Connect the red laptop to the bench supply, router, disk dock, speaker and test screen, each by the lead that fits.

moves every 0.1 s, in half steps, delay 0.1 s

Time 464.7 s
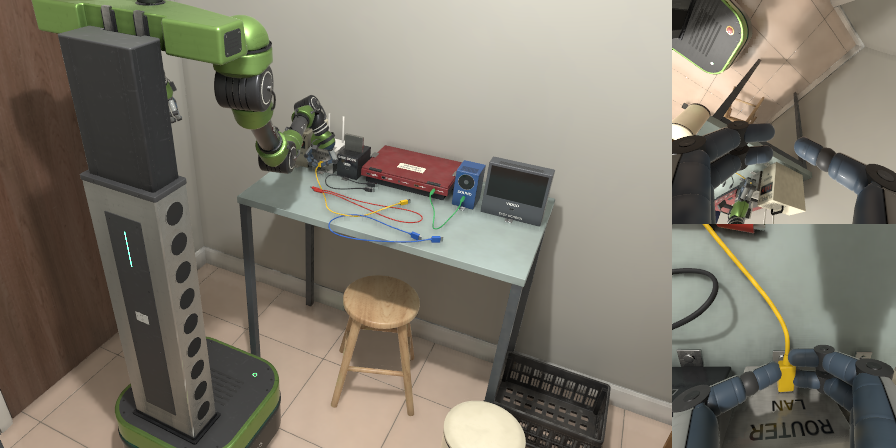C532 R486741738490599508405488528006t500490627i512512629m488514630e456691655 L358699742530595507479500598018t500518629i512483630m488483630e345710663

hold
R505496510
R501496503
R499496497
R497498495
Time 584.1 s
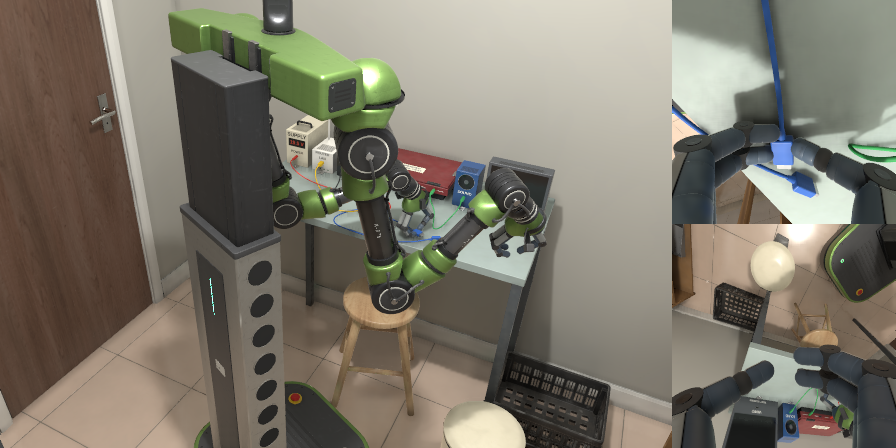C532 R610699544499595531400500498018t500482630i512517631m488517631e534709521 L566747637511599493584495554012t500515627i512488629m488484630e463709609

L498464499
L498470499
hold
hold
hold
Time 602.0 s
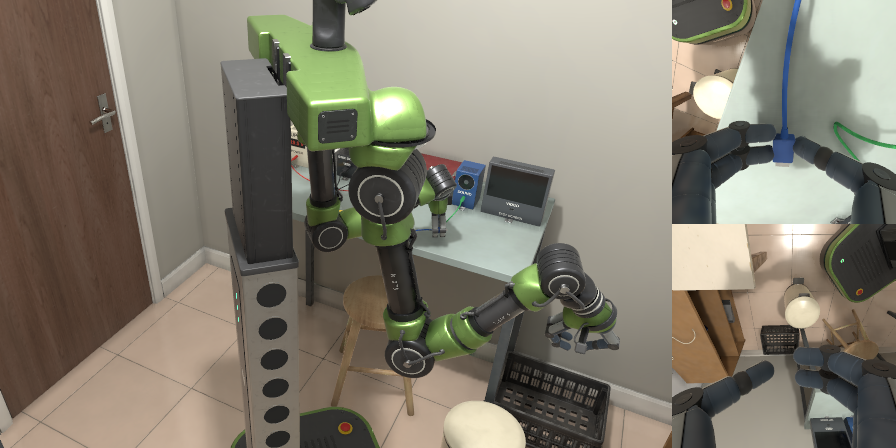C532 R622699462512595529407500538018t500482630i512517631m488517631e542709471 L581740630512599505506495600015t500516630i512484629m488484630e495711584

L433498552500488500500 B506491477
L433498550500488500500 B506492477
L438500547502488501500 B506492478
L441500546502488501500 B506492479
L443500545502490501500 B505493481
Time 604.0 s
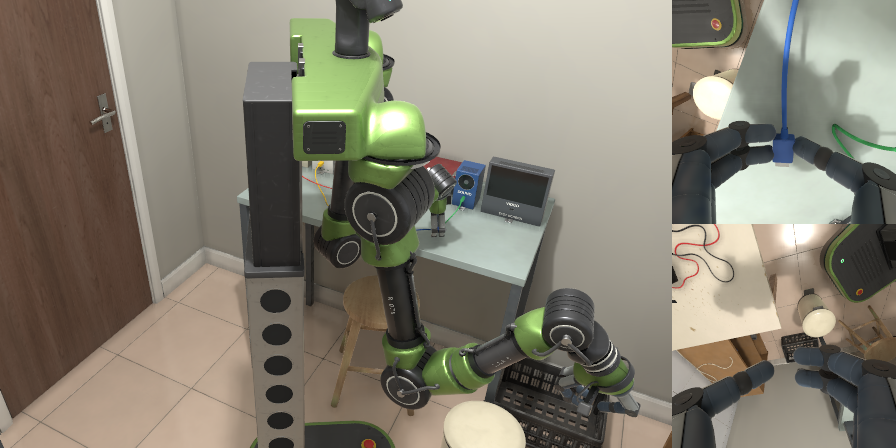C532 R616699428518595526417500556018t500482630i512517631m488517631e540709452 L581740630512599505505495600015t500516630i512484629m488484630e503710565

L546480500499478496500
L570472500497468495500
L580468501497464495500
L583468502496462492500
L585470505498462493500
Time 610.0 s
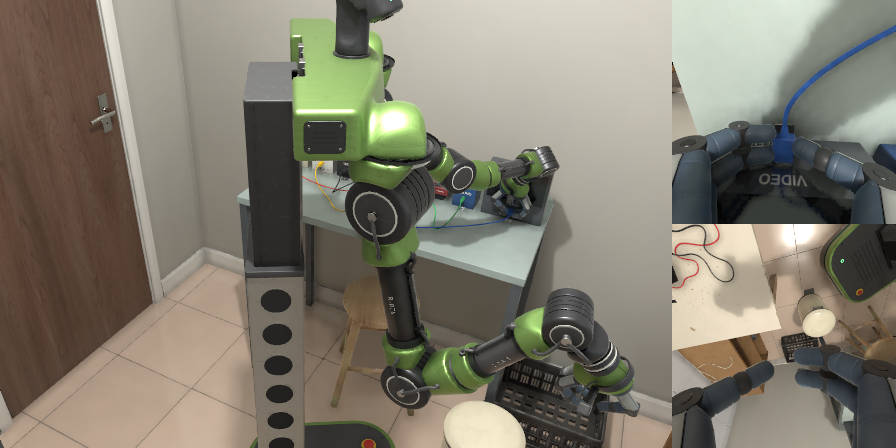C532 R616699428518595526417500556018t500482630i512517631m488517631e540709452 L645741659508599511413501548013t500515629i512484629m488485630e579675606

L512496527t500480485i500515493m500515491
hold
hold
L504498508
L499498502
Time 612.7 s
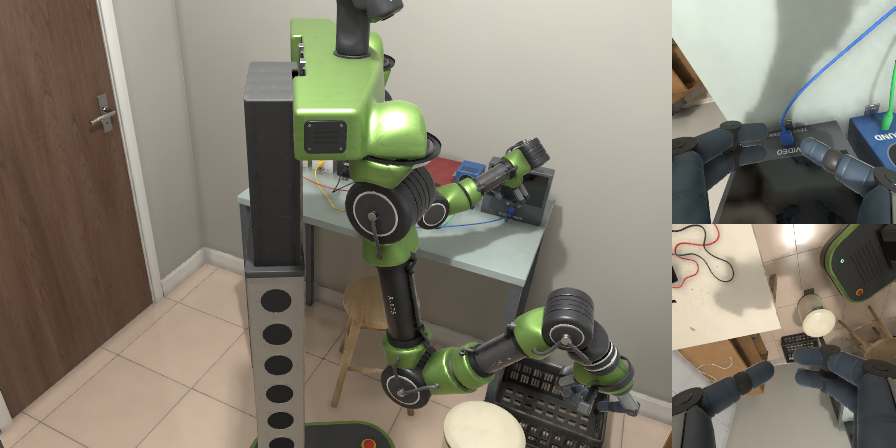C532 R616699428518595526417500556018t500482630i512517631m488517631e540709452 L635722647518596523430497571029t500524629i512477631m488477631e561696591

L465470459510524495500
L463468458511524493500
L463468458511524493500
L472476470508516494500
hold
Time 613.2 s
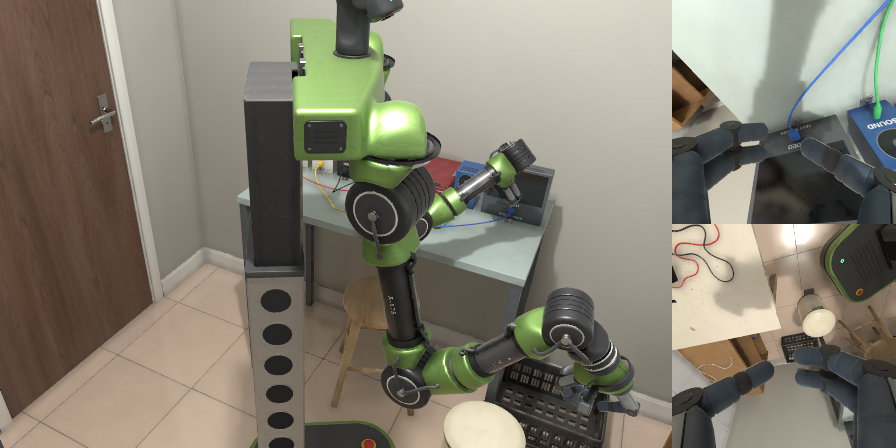C532 R616699428517595526417500556018t500482630i512517631m488517631e540709452 L629716639527593526441494581029t500524629i512477631m488477631e549703584

hold
hold
hold
hold
hold
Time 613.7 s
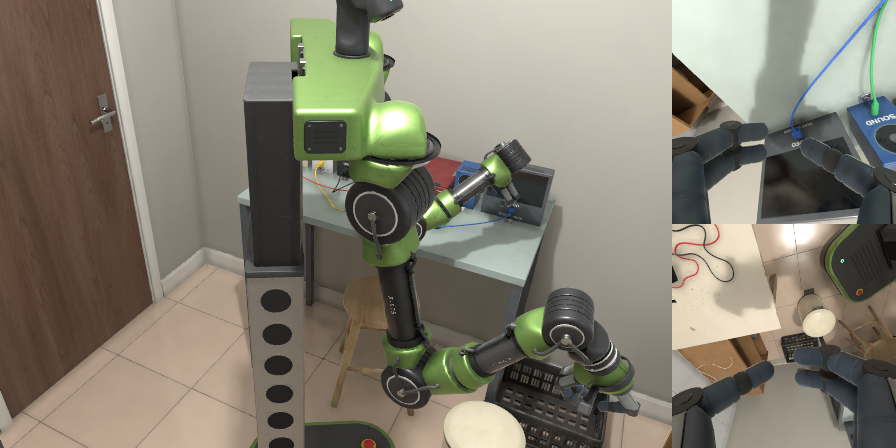C532 R616699428517595526417500556018t500482630i512517631m488517631e540709452 L626714636530592527446493584029t500524629i512477631m488477631e547704583

hold
hold
hold
hold
hold
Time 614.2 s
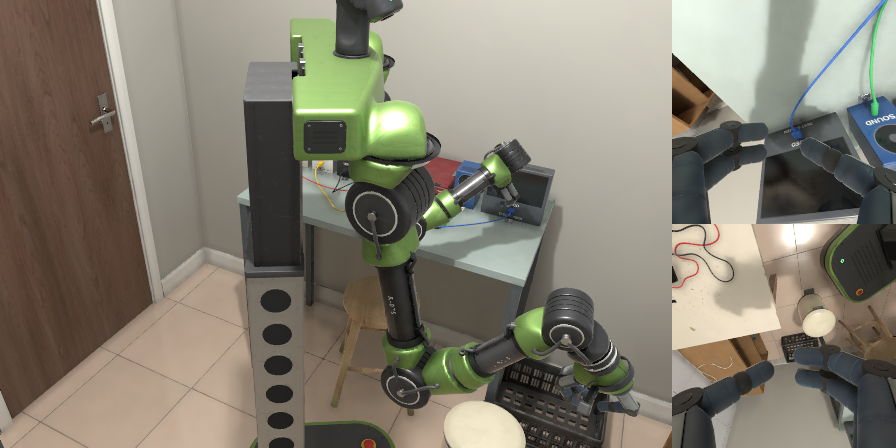C532 R616699428518595526417500556018t500482630i512517631m488517631e540709452 L626714636530592527446493584029t500524629i512477631m488477631e547704583

hold
hold
hold
hold
hold
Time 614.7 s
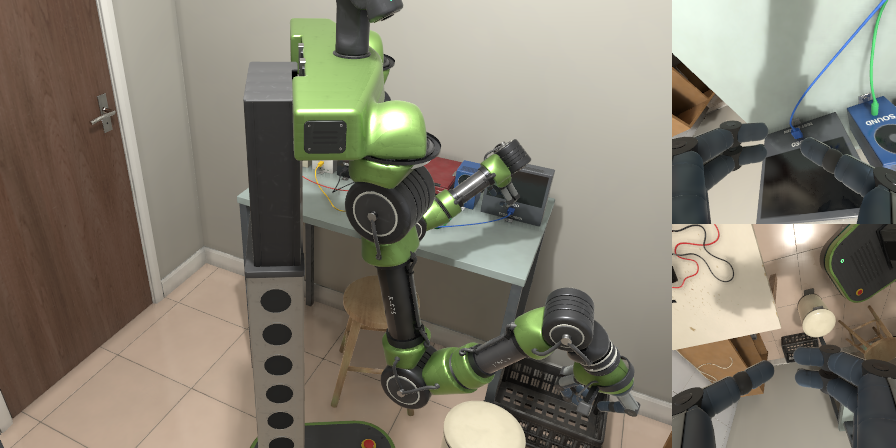C532 R616699428518595526417500556018t500482630i512517631m488517631e540709452 L626714636530592527446493584029t500524629i512477631m488477631e547704583

done
